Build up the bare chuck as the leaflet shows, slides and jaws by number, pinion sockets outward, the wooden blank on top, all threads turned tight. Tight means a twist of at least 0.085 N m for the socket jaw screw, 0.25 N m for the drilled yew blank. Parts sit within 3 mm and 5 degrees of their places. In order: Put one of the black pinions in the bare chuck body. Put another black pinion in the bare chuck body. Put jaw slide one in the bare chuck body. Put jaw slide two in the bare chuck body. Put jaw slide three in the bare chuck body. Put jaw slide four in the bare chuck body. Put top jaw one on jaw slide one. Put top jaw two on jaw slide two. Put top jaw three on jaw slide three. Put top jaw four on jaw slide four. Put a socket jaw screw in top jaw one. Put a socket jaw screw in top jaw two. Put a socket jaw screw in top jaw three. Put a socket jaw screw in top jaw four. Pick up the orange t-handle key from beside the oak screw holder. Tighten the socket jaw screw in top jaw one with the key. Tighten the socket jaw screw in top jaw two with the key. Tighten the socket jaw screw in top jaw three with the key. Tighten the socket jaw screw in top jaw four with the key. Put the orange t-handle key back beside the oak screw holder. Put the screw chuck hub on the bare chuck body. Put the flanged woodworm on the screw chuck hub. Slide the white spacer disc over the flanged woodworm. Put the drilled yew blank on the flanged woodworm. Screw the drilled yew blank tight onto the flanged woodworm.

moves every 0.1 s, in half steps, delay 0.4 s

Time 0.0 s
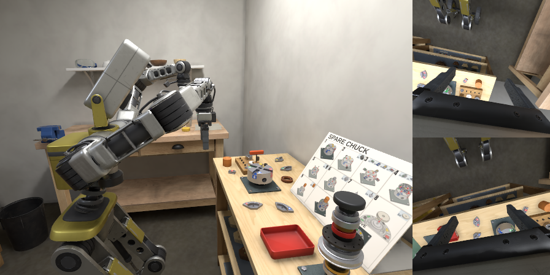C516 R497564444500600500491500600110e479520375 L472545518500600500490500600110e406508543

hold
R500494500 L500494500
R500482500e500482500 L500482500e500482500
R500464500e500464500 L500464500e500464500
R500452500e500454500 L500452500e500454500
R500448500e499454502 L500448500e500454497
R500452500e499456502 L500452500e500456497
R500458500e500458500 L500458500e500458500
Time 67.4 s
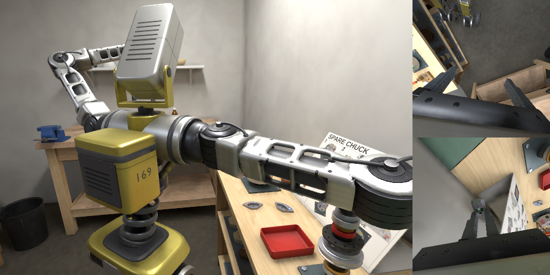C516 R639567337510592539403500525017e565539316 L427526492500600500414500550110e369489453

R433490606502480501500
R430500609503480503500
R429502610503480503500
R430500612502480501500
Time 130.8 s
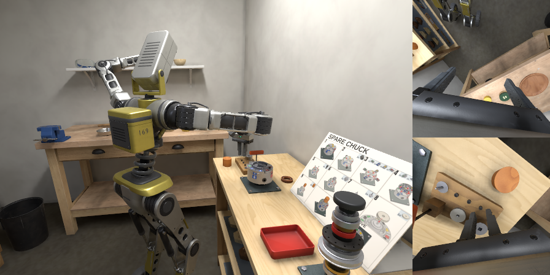C516 R548614531500600500422500562022e555550460 L420526591500600500422500562110e356489561

hold
R500508500500500503500
R502518501
R500524500
R500522500
R500512500
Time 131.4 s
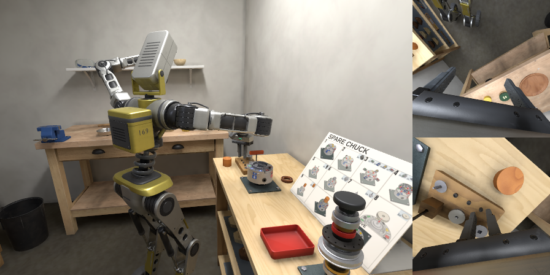C516 R548614531500600500421500562022e555551460 L420527591500600500422500562110e356489561

hold
hold
R500500500500500500478
hold
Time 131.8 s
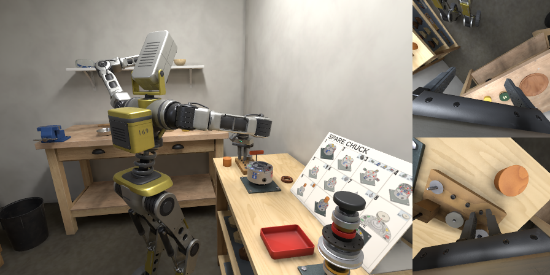C516 R549619531499600500421500562022e554553460 L420527591500600500422500562110e356489561

hold
hold
R500488500
R500466500
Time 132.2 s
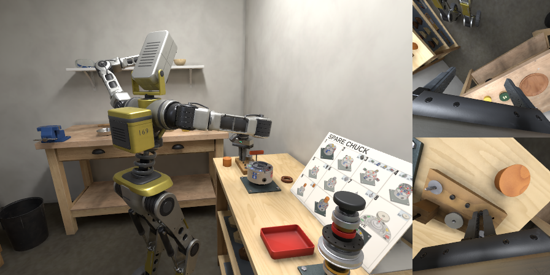C516 R549619531499600500421500562008e554553460 L420527591500600500422500562110e356489561

R500436500
R500412500
R502400491e506456487
R509400474
R520418449
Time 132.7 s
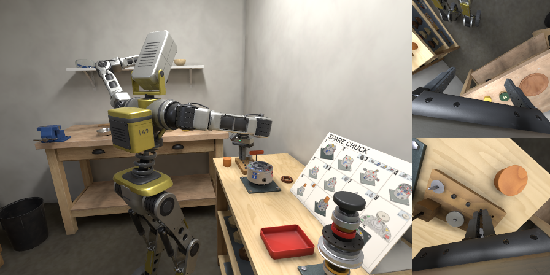C516 R549616531499600500421499562008e555552460 L420527591500600500422500562110e356489561

R531446421
R539472402
R543488395
R542498393
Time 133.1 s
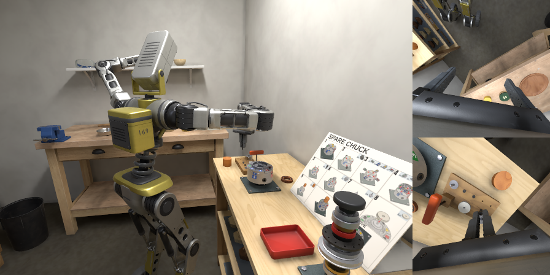C516 R549596529500600500421500562008e556544457 L420527591500600500422500562110e356489561

R542502393
R540508398
R537514405
R529526430
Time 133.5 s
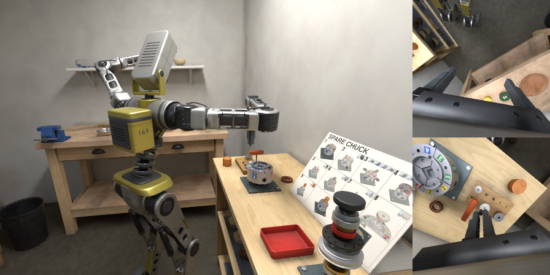C516 R557588510499600500421499562008e554541438 L420527591500600500422500562110e356489561

R516540463
R505538488
hold
hold
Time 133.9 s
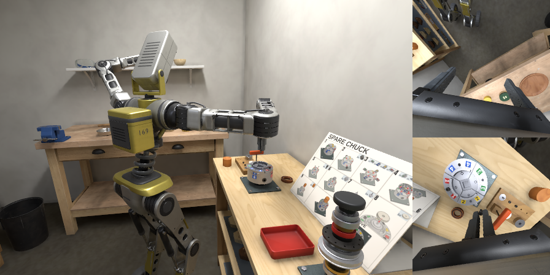C516 R566590486499600500421499562008e546540416 L420527591500600500422500562110e356489561

hold
hold
R500514503495500503500
R502524504492500506500
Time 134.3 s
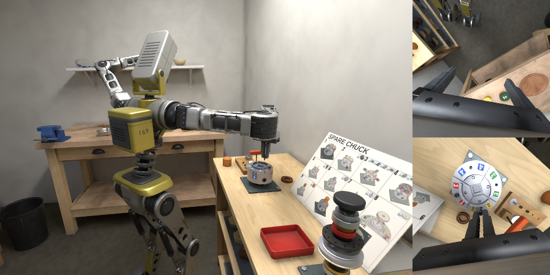C516 R568596483499600500421500562008e546540415 L420527591500600500422500562110e356489561

R502524504
R502516501
R500512500
R500512500
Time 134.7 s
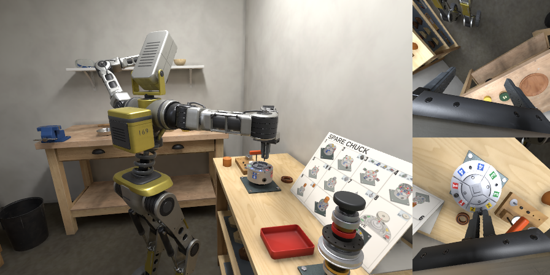C516 R568598484497600497421500562008e547541417 L420527591500600500422500562110e356489561

R500508500
hold
hold
hold
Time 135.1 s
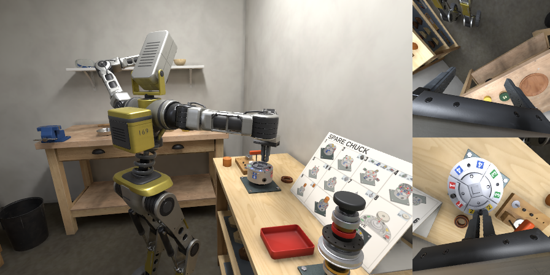C516 R568601484497600496421500562008e547541417 L420527591500600500422500562110e356489561

R500482500
R500468500
R499462502
R499462502
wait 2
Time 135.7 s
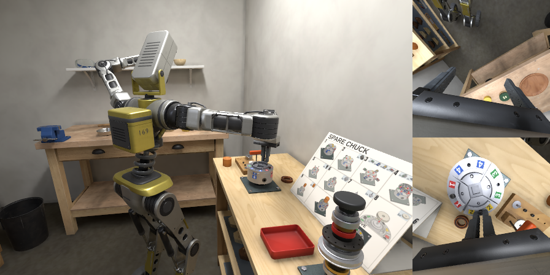C516 R568601484497600496421500562008e547541417 L420527591500600500422500562110e356489561

hold
hold
R494482510500484500500
R488466526501464498500
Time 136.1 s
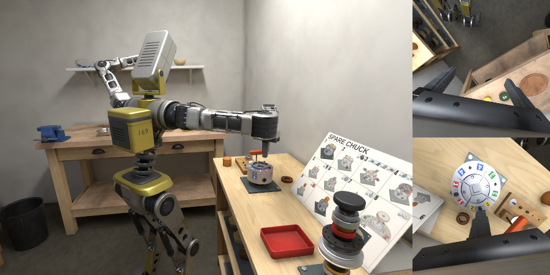C516 R568596484497600497421500562000e547541417 L420527591500600500422500562110e356489561

R473464556501438498500
R458476583501416498522
R451488597503406500500
R449498599503406500500
